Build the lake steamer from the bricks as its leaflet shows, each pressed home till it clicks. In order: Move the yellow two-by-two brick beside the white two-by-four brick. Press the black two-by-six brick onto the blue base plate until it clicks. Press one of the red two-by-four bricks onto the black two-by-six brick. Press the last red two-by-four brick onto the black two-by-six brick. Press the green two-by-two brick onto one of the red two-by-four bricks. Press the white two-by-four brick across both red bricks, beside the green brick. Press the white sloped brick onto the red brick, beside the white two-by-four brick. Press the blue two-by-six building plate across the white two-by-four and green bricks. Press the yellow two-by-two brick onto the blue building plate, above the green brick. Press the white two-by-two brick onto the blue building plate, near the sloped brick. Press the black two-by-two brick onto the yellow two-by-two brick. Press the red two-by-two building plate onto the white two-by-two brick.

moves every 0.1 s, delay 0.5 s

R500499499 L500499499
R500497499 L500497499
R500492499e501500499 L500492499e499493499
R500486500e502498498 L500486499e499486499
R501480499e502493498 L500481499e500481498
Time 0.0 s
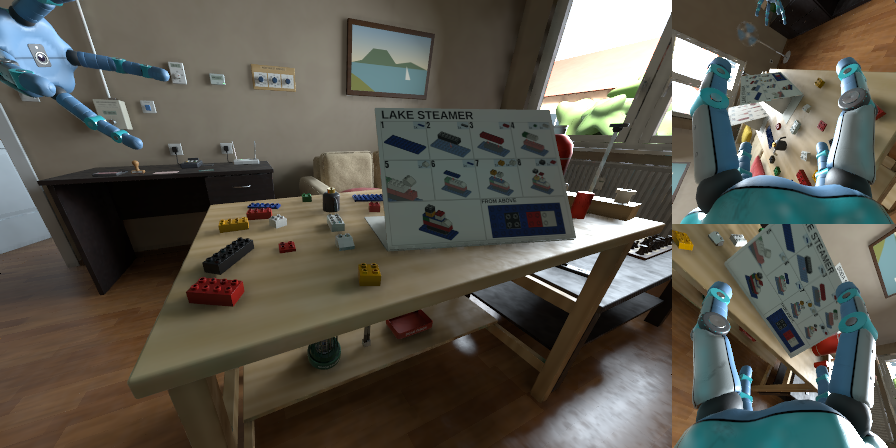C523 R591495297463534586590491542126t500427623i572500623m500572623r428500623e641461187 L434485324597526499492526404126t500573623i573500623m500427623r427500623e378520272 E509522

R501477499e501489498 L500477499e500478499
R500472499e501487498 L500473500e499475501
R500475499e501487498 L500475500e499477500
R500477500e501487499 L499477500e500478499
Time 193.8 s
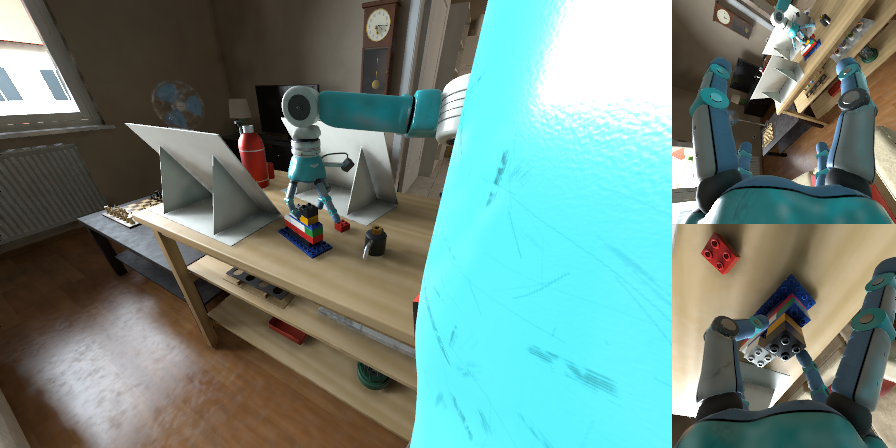C531 R481557368499600499427498431048t500469623i596500609m500531623r407500611e553506354 L385483204536526590587526458126t500573623i573500623m500427623r427500623e414515130 E440530

Rt500466501m500535501
Rt500470497m500532497
Rt500483496
Rt500491497m500510497
hold
Rt500497500
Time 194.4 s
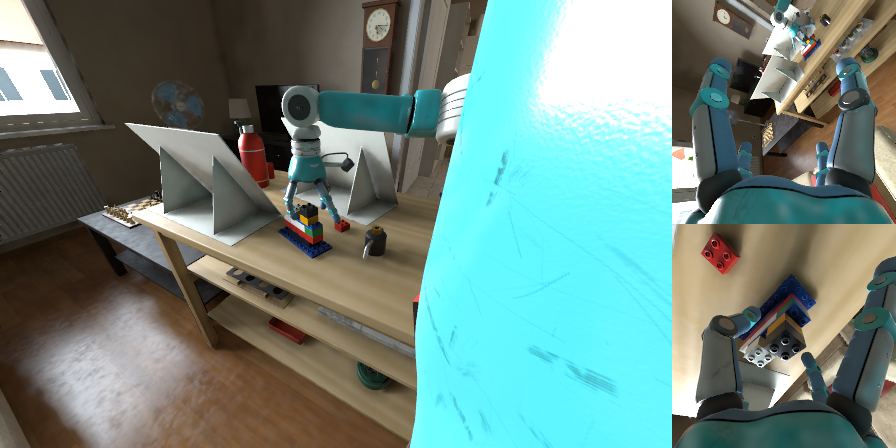C531 R481557368499600499427498431080t500452627i596500609m500546627r404500609e553506354 L385483204536526590587526458126t500573623i573500623m500427623r427500623e414515130 E440530

R503493500t500509501m500492500
R507484501t500515500m500488500
R518480503500499500500t500512500m500489500
R536485507500498500500t500508499m500490500
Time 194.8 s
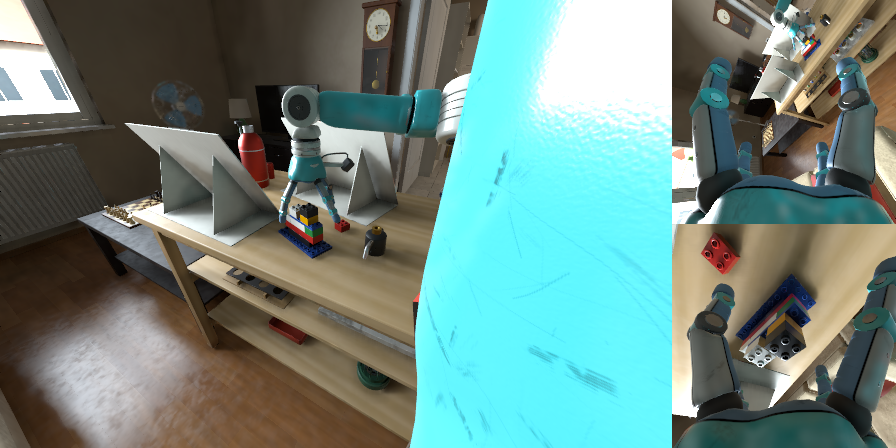C531 R481557368499600499427498431126t500428623i596500609m500572623r404500609e553506354 L385483204536526590587526458126t500573623i573500623m500427623r427500623e414515130 E440530

R549492509500497500500t500505499m500489499e545481495
R554498510500497500500m500489500e546481491
R555501510500496500500t500505500m500489500
R554502510500496500500t500506500m500488498
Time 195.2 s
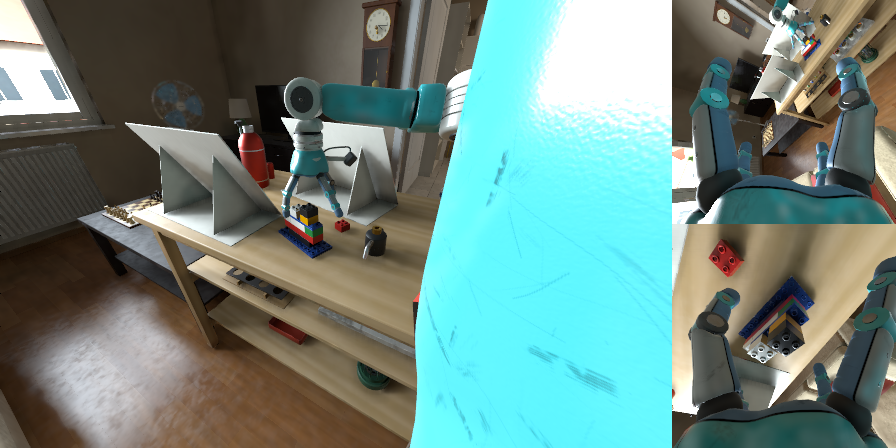C531 R483553369499600499428498431111t500438624i596500609m500563624r404500609e555504355 L385483204536526590587526458126t500573623i573500623m500427623r427500623e414515130 E440530

R554502510501496499500t500508500m500488496
R555502510501497499500t500508500m500488493e536482481
R556502510500497499500t500508500m500488490e535487478
R556503510500496499500t500507498m500495495e532491477
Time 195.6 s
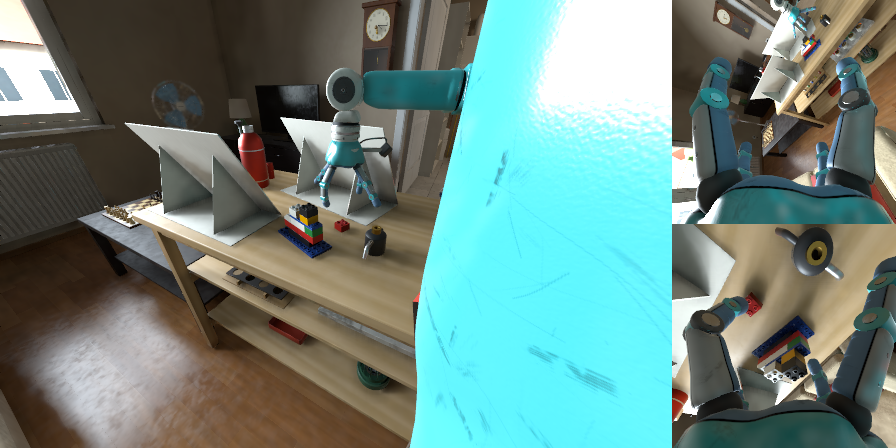C531 R504551373499600499431498428093t500445623i596500609m500552623r404500609e572496353 L385483204536526590587526458126t500573623i573500623m500427623r427500623e414515130 E440530

R555503510500496499500t500508495m500496495e528495477
R555503510500497499500t500510492m500498497
R555503510500497500500t500510490
R555503510500497500500t500510496i499500501m500493497
